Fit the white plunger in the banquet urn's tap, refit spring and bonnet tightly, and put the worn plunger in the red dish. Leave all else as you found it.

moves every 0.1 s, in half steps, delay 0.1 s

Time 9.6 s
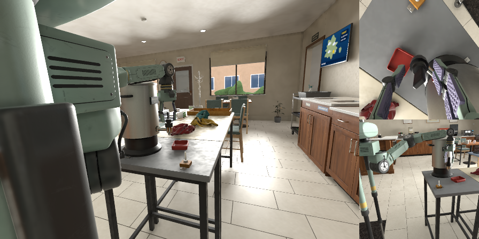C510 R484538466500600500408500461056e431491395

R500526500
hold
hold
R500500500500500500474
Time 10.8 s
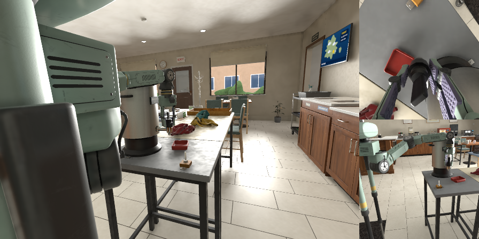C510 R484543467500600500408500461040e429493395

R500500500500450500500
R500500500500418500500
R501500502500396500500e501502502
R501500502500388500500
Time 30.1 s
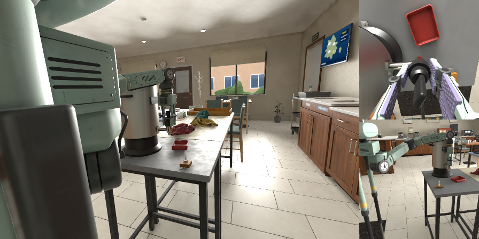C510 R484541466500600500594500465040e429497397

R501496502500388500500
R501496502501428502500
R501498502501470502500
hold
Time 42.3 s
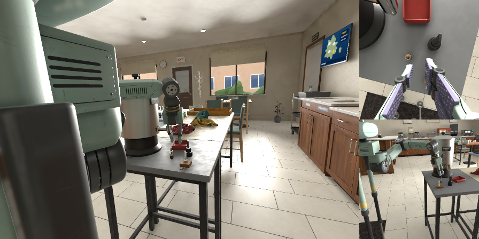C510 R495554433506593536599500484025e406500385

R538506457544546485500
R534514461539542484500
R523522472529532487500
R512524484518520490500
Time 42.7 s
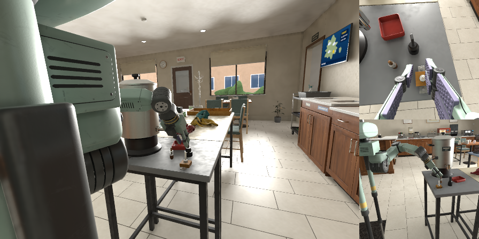C510 R502556425529577557589500454025e395506378

R506518494508510493500
hold
hold
hold
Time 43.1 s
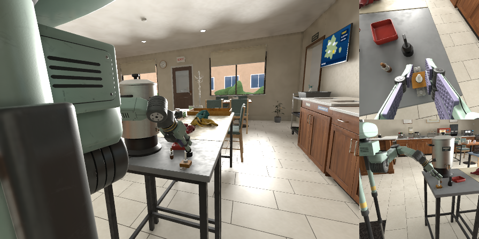C510 R503559423536572559586500448025e391512376

hold
R500520500
R501536502
R503540501
R500530500
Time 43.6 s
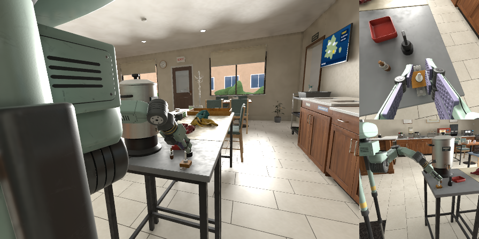C510 R503563424536572559586500449025e392515377

R499518498
R500506500
hold
R500500500500500500475
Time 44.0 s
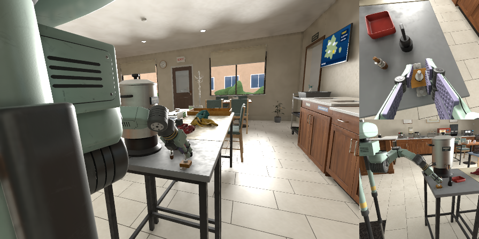C510 R503567424536572559586500449025e392517377

hold
hold
hold
hold
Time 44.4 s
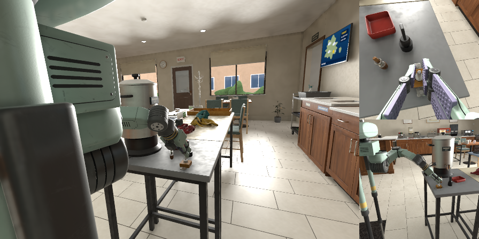C510 R503567423536572559586500449009e392517377

hold
hold
hold
hold
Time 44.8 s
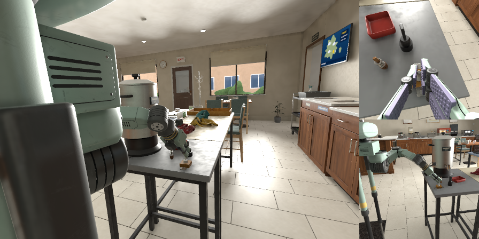C510 R503567423536572559586500449007e392517377

hold
R501480502
R498458505
R491442514498498501500
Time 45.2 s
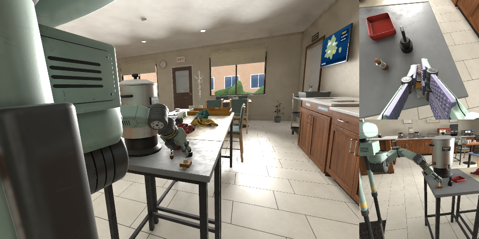C510 R503564424536572559586500449006e392517377

R487436527500496500500
R479430545500492500500e497460486
R472430558500490500500
R469428565500490500500
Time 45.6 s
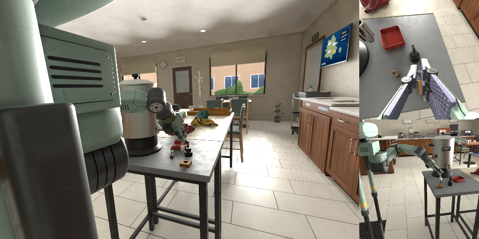C510 R500550431533572560588500452006e391509375

R469430569502490499500
R467434570502488499500
R467438573502488499500
R464440576500488500500
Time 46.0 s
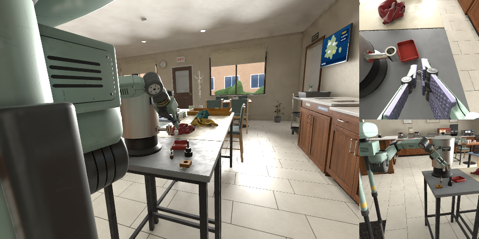C510 R493536446529572563591499459006e392504374

R464448576500490500500
R465454574503490501500
R470464566503490501500
R481490544502492499500
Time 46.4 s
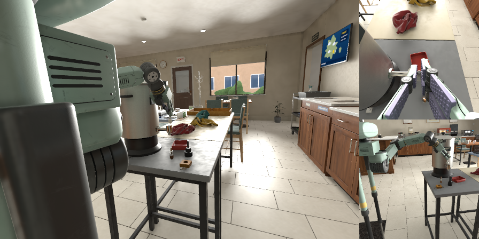C510 R486525461524572565594500466006e395500375

R489514522502494499500
R495516507
hold
hold
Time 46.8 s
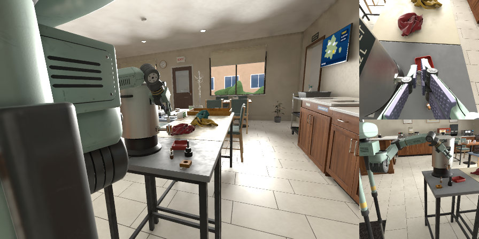C510 R483526466522572566595499469006e396501377

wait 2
R502512499
R502522499
R500526500
R500526500
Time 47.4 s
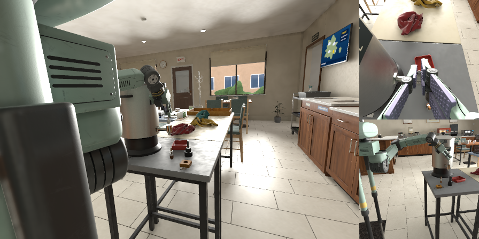C510 R484528466522572566595499469006e396502377

R500528500
R500526500
R500524500
R500522500
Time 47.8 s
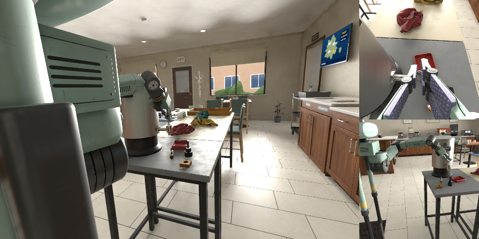C510 R484534466522572566595499469006e395504377

R500518500
R498512501
hold
hold
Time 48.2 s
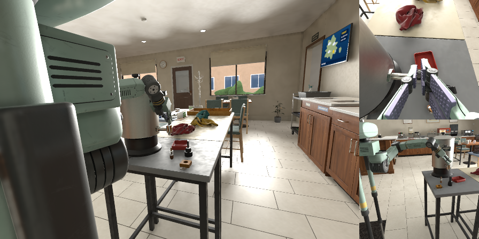C510 R484538466522572566595499469006e395506377

R500504500498500501515
hold
hold
hold
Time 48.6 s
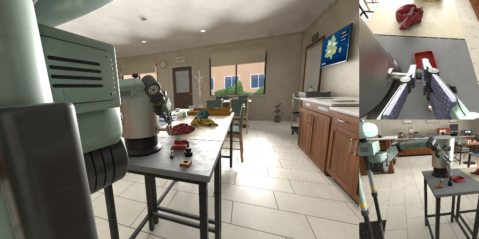C510 R484538466522572566595499469013e395506377

hold
hold
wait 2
R500476500
R500456496498500501508
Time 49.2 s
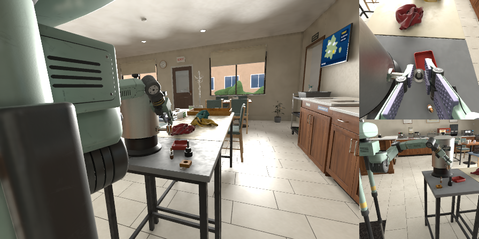C510 R484538466522572566595499469022e395506377

R503450476485500506500
R508468455469500510500
R510516447457500514500
R509570445449500516500
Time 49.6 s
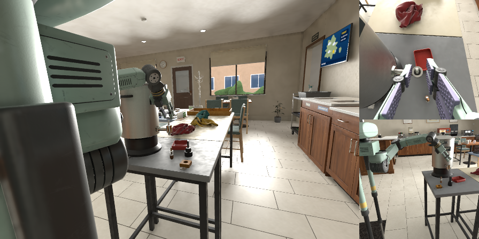C510 R484530461519580558595500469030e398499378

R508598448448500517500
R507600451449500516500
R507598451449500516500
R507588458456500515500
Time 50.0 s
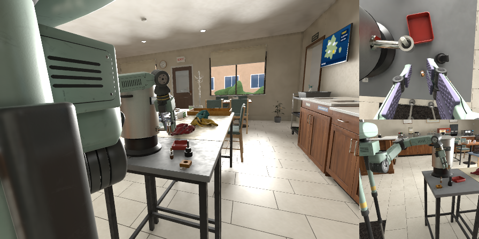C510 R486547450509596525595499469030e406500385

R504566473469500510500
R501546486481500506500
R500524496
R500506500498500501500
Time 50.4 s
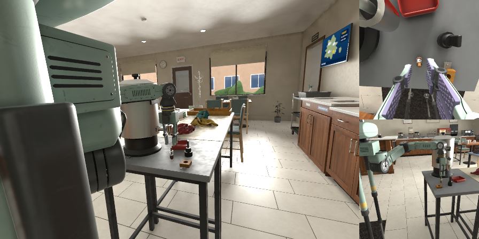C510 R487562444501600501595499469030e412505391

R500500500
hold
R500504500
R500520500
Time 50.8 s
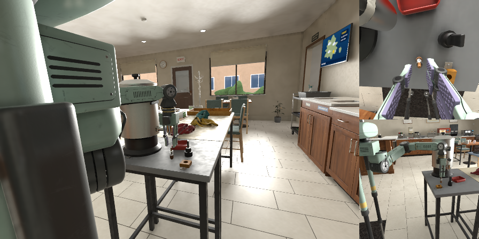C510 R487563444500600500595500469030e412506392

R499536498
R499538498
R500532500
R500518500
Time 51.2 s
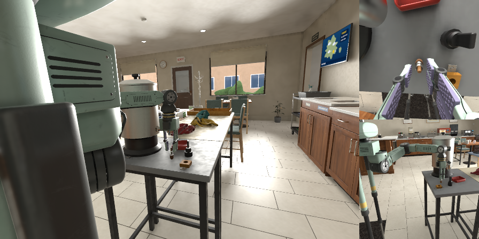C510 R487569443500600500595500469030e412508392

R500508500
hold
R500500500500500500470
hold
hold
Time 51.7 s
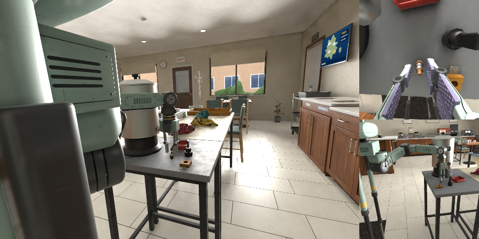C510 R487571443500600500595500469029e411509392

hold
hold
hold
hold
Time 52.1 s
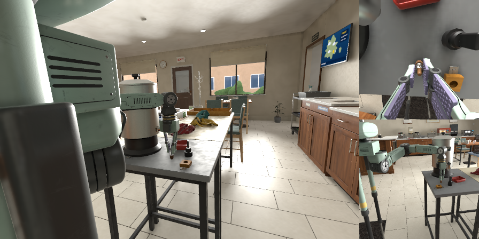C510 R487571443500600500595500469014e412509392

hold
hold
hold
R500478500
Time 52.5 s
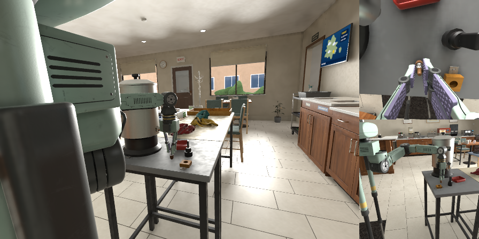C510 R487571443500600500595500469014e412509392

R500456500
R499440503
R498434505
R498428517
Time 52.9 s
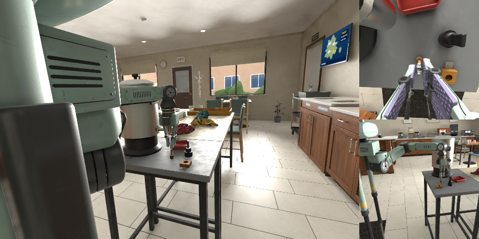C510 R487561444501600500595500469014e412506392

R496424527
R495416541
R494414549
R495414553
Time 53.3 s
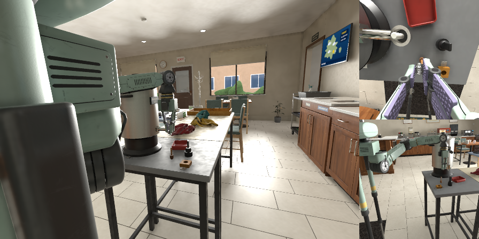C510 R486544451501600500595499469014e417499392

R495414553
R493426558
R493446558
R496484543
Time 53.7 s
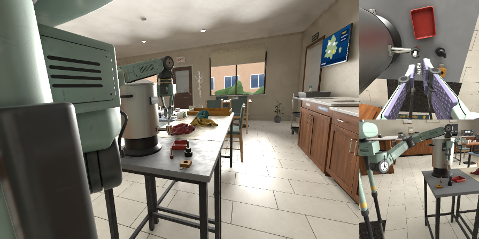C510 R484527462501600499595499469014e428492394

R496514522
R498520508
hold
hold
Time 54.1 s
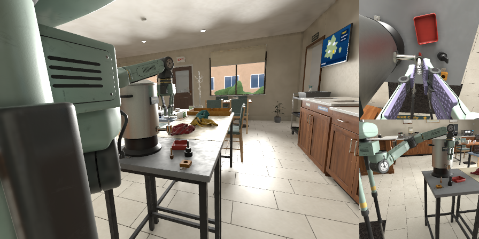C510 R484528467500600500595500469014e433493396

hold
R500512500
R499522498
R499528498
R500528500
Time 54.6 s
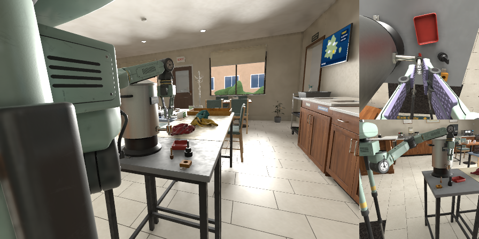C510 R484531467500600500595500470014e431494396

R500528500
R500528500
R500526500
R500522500
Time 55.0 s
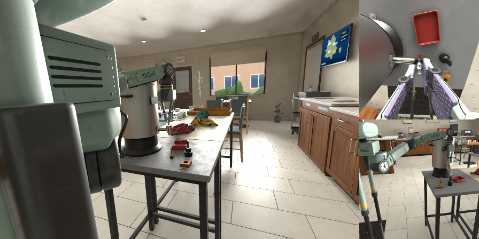C510 R484537466500600500595500469014e430496397

R502518499
R500514500
R500508500
hold
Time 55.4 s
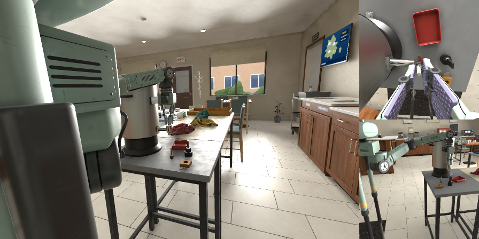C510 R484541466500600500595500469014e428498397

hold
R500502500500500500514
hold
hold
